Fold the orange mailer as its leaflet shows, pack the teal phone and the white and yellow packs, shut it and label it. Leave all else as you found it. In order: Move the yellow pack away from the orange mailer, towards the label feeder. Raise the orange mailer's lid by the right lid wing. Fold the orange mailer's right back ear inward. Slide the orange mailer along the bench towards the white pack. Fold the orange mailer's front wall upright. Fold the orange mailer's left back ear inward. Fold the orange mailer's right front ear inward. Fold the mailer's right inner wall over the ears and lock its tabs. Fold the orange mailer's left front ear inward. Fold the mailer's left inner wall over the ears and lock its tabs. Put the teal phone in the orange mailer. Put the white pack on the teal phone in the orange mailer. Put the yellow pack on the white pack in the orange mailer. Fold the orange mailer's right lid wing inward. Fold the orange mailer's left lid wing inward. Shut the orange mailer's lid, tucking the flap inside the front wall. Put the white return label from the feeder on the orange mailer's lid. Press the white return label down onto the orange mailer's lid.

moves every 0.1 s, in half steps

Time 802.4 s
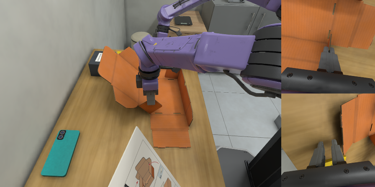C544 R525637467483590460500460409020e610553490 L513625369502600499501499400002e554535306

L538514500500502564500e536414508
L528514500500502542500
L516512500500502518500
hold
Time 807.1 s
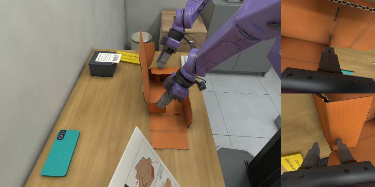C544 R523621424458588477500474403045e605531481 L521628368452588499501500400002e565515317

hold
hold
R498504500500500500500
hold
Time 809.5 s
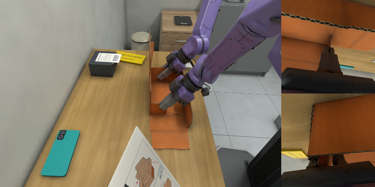C544 R524634422435576506499506400022e593540474 L523629368441581501500501400002e568515323

R496530508506502498490
R496530506506502498490
R494530504 L500506500
hold
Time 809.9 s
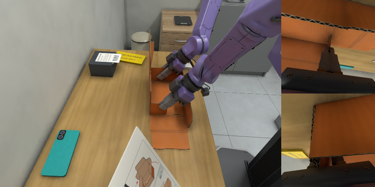C544 R524635422436576506498507400019e592540474 L523629368441581501500501400002e568515323

R494528504
L498506502
hold
hold
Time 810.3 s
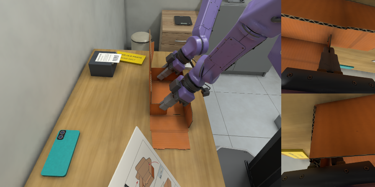C544 R524635422436577507498508400018e592539474 L523629367441581501500501400002e568515323

hold
hold
R494526502502500502490
hold
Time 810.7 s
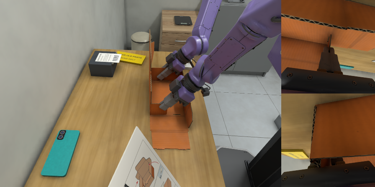C544 R524635423437577507498508400017e592539474 L523629367441581500500501400002e568515323

R494524500502500502492
R494524502
hold
hold
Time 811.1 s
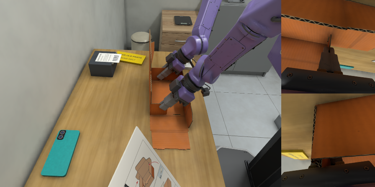C544 R524635423437577506498507400015e592539474 L523629367441581500500501400002e568515323

hold
hold
hold
hold
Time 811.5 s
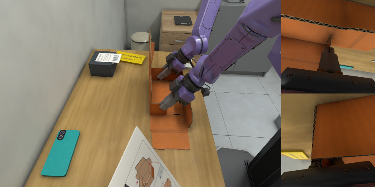C544 R524635423437577507498507400015e592539474 L523629367441581500500501400002e568515323

R494510500504500502510
R494498500504500504492 L498506504
R494492500
R494492502502502504500
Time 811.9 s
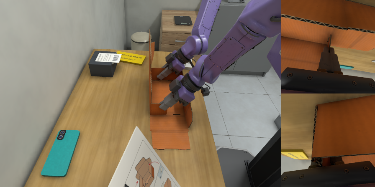C544 R524635423437578507499507400015e592539474 L523629367441581500501501400002e568514323

hold
hold
hold
R496504502
R496510502504500504508
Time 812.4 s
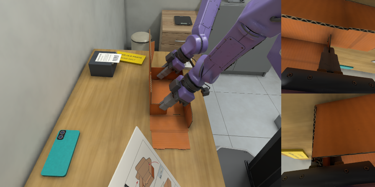C544 R524634423437578506498507400014e593539474 L523629367441581500501501400002e568514323

R496514502
R496516500
R496520500
R496524500 L498506502
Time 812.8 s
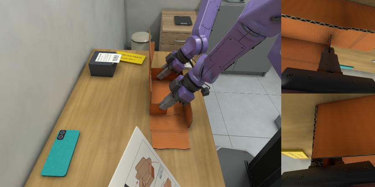C544 R524635423436577507499508400015e592539474 L523629368441581500500501400002e568515323

R496526500
R496528498 L498506502
hold
hold
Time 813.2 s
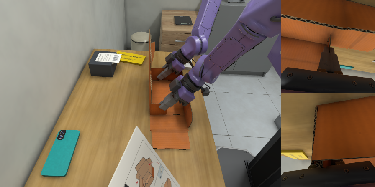C544 R524635423437578506499507400016e592539474 L523629368441581500500501400002e568515323

R496526500
R496524500502502504490
R496522500
R494518500 L498504502500500498516
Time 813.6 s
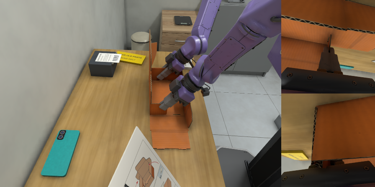C544 R524636423438578506498507400015e592539474 L523629367441581500500501400002e568515323

R494520498 L498502502
R494520498504500506507 L500494500
R494522498 L508476500
R496522502506502506500 L522458500e520466482
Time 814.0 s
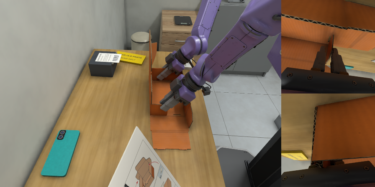C544 R524636422438578506499507400015e592539474 L524628368442581500500501400018e569513323

R496524502 L530446502
L536448500502500496500
L556464486510504480500
R496526502502502504510 L576480474522508464500
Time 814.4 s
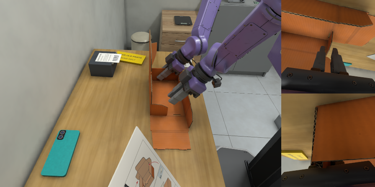C544 R524636422437578506499507400016e591539473 L532618367444583502500502400018e574506317

L592496466530512452500e497492356
R496526502504502504506 L596508466534514450500e491516348
R496526502 L590530470536514448500
L576550474536514448500
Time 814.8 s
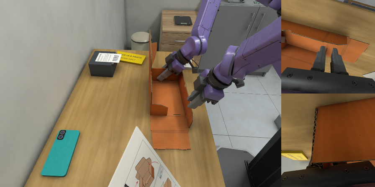C544 R524636422438578507499508400022e591539473 L549619361471593523495523403018e573507291

R494526502 L546574480534512450500
L518586486530512454500
L500566492520508468500
L496536496
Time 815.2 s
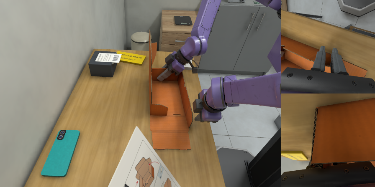C544 R524636422438579507500508400022e591539473 L555631358499591541497541409018e565524275

hold
hold
L496502500
R494526502
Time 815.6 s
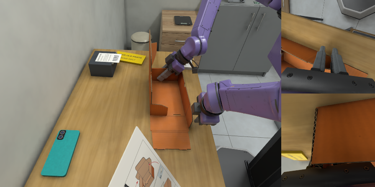C544 R524636422438578507500508400022e591539473 L555632358501591542498542409018e565526274

hold
hold
hold
L492504502
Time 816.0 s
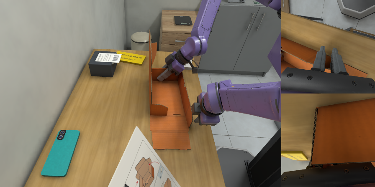C544 R524636422438578507500508400022e591539473 L555632358501591542498542409018e565526274

L490504502
L490506502
hold
R494524504
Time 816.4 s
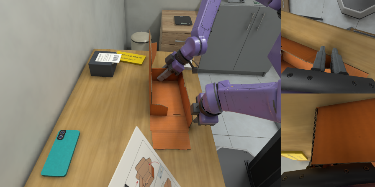C544 R524636422438578507500508400022e591539473 L554633358501591542498542409018e565527274

hold
hold
R492518500496502508497 L488502492500496500482
R490512496490500508478 L482502486500494500500e506508480
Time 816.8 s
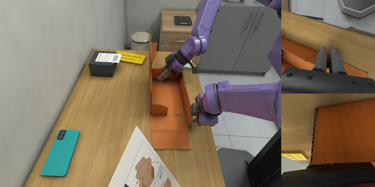C544 R524636422438578505500506400015e591539473 L554633357500591542499542409000e565526274

R490510496488498508500 L474502484e506514476
R490508498 L470502486
R492508500498500506500 L458500490
L446500496
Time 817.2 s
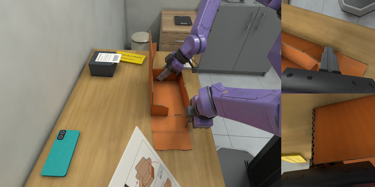C544 R523636421438579501499501400014e593540475 L548633355500591542500542409000e566529270

L432500512
L428500530
L440500552
R494510502 L456500566e468514556
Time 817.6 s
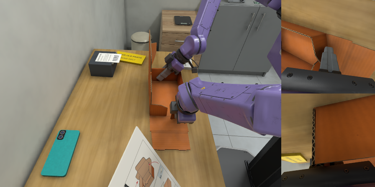C544 R523636421438579502499501400013e593540475 L537633361500591542500542409000e562533273

L478500572e472506560
L496500568e478500558
L512500562e484490556
L524502554e490486550
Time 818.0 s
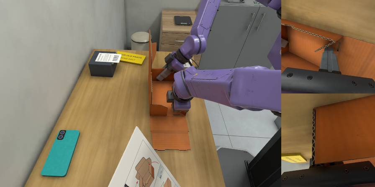C544 R523636421438579501500501400013e593540475 L537632373500591542500542409000e558533284

L530502540
L528504526
L518502512
L504498504
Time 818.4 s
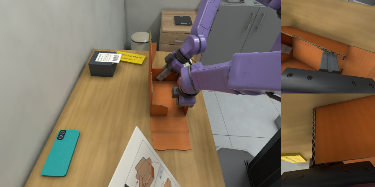C544 R523636421438579501500501400013e593540475 L541632377499591542500542409000e557531290

L486482492
L474460484
R494504504 L476432484
R496500506 L484418490e522476460
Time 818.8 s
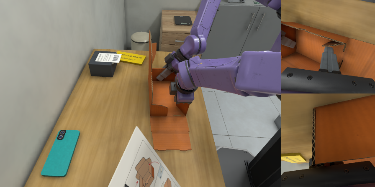C544 R523636421438578501500501400013e593540475 L538624375499590543500543410000e559529286

R500498516502502506500 L486432488
R508500530502504506500 L480460480498500498518
R518502550502508504500 L476496462490504498500
R526504568502512502500 L474520450480506500500
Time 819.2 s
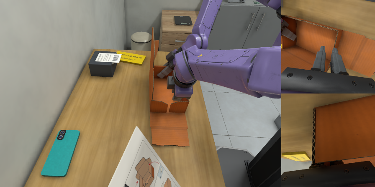C544 R525635427436577503497501400013e596540478 L534618370501592540499540408018e562527280

R528504578500514502500 L476536442474508502500
R530504580502512502500 L476538442472508502500e496500512
R528504574502512502500 L478538440472508502500e494504512
R526504564502510502500 L478538440472508502500e494504514
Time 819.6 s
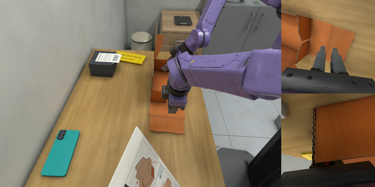C544 R531635440437577508489501401013e606541486 L530624359501597524494524403018e561527281

R518504548502508502500 L478540440472508502500e492504518
R512506532 L478540442472508502500e492504520
R506510518 L478544444472510502500e488508526
R502514510 L480544450472510502500e488508530
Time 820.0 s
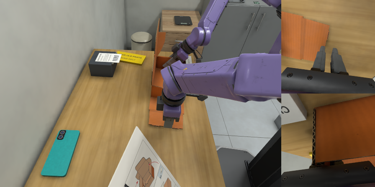C544 R533635444437577510486501401013e611542489 L526632349501600507488507401018e559528285

R500514506502500502500 L486532468480506502500
R500514506 L492516488
hold
hold
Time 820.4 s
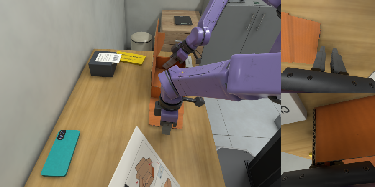C544 R533636444438578510486501401013e611541488 L525635346500600500486500401018e558529288

hold
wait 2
L502498502
hold
L502500502
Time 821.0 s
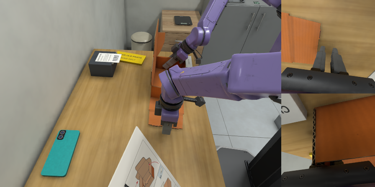C544 R533636444438578510486501401013e611541488 L525635346500600500486500401018e558529288

hold
hold
hold
L496518506
L494534510
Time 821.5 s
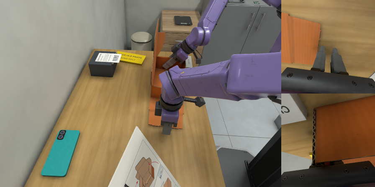C544 R533636444438578510486501401013e611541488 L525636346500600500486500401018e558529288

L496538510
L498528510
R500512506 L500514514
L500506518500498500500
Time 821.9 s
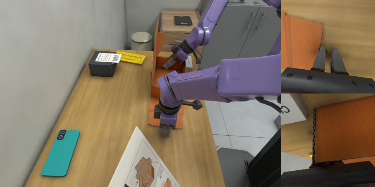C544 R533636445438578510486501401013e611541488 L525641348500600500486500401018e556532291

L500502518
L500500512
L500492512
L500484512e502496494
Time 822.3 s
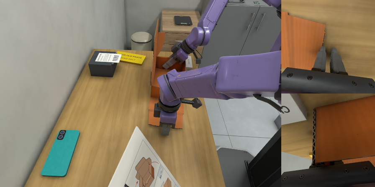C544 R533636445438578510486501401013e611541489 L525640349500600499487499401016e556532293

L502474516504500500500
L502470518510500498500
L502468522518500498500
L502466528526500496500
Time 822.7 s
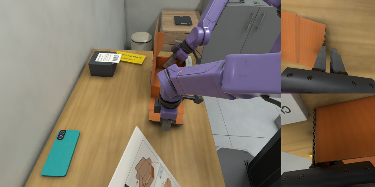C544 R533636445439578510486501401013e611541488 L525635350501600505487505401016e557531290

L504466534530500496500
L504470540534500496500
L506476548536500496500
L504482558540498498485e504536454
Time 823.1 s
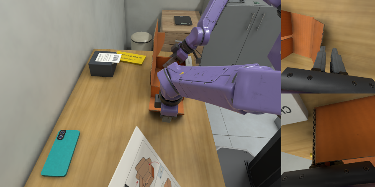C544 R533636445439578510486501401013e611541488 L526629357503597525487525404017e559532281

L482496564546492512500
L460508562550486526500
L462526544538486524500
L480538526520492514500
